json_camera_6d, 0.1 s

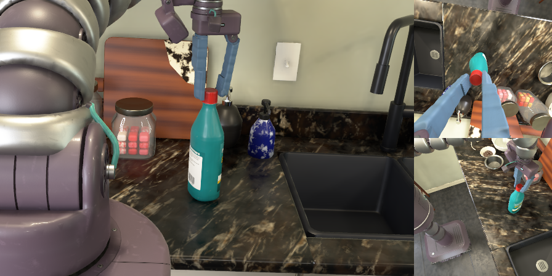R -10 -101 1211, -6 92 40, -94 8 -33, 34. Camera 654, 6 -91 -40
{"arm": {"position": [-0.010, -0.101, 1.211], "rotation": [0.331, 0.393, -0.858, -0.942, 0.082, -0.326], "gripper": 0.034}}

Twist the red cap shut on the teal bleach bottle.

{"arm": {"position": [-0.011, -0.094, 1.216], "rotation": [0.059, 0.398, -0.915, -0.997, -0.031, -0.077], "gripper": 0.000}}
